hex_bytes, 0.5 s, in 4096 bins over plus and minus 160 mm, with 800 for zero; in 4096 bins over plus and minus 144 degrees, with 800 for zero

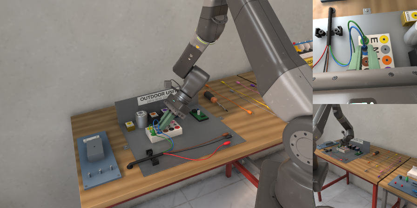R -27 493 772, -66 71 -25, -36 -1 93, 11. Base. Camera 1333, -4 46 89, 100 10 0

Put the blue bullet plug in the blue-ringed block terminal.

7967FE872800800800FFF800800800
